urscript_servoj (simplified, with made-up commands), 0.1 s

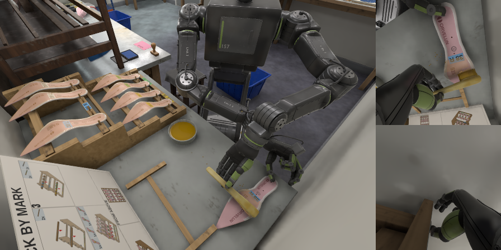R joints 62 -6 -92 66 -22 -36 20, 592 214 816, 95 2 -32, 3 99 13, 40, tips 14 20 124, 24 74 125, 6 74 125, -10 40 66, -22 39 59. L joints 80 21 -81 71 -108 58 32, 679 41 874, 85 -41 -33, 38 4 92, 3, tips 14 -40 122, 19 -57 125, 4 -61 125, -12 -63 120, -27 -65 109. Torso joints 330. Base. Camera 924 -16 1387, -65 -16 -75, -23 97 -1
right: servoj([1.0823, -0.0980, -1.6021, 1.1598, -0.3851, -0.6251, 0.3512])
right: rq_move(149)
right: set_thumb([0.014, 0.020, 0.124])
right: set_index([0.024, 0.074, 0.125])
right: set_middle([0.006, 0.074, 0.125])
right: set_ring([-0.010, 0.040, 0.066])
right: set_little([-0.022, 0.039, 0.059])
left: servoj([1.3879, 0.3729, -1.4146, 1.2389, -1.8921, 1.0041, 0.5655])
left: rq_move(246)
left: set_thumb([0.014, -0.040, 0.122])
left: set_index([0.019, -0.057, 0.125])
left: set_middle([0.004, -0.061, 0.125])
left: set_ring([-0.012, -0.063, 0.120])
left: set_little([-0.027, -0.065, 0.109])
set_torso([0.330])
set_base([0.000, 0.000, 0.0000])

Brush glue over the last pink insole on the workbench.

right: servoj([1.0719, -0.0965, -1.5996, 1.1536, -0.3939, -0.6185, 0.3651])
right: rq_move(142)
right: set_thumb([0.026, 0.017, 0.124])
right: set_middle([0.006, 0.075, 0.125])
right: set_little([-0.021, 0.039, 0.059])
left: servoj([1.3902, 0.3509, -1.4353, 1.3016, -1.9445, 1.0256, 0.6649])
left: rq_move(255)
left: set_thumb([0.018, -0.059, 0.114])
left: set_index([0.019, -0.043, 0.120])
left: set_middle([0.004, -0.059, 0.125])
left: set_ring([-0.012, -0.057, 0.118])
set_base([0.000, 0.000, -0.0001])
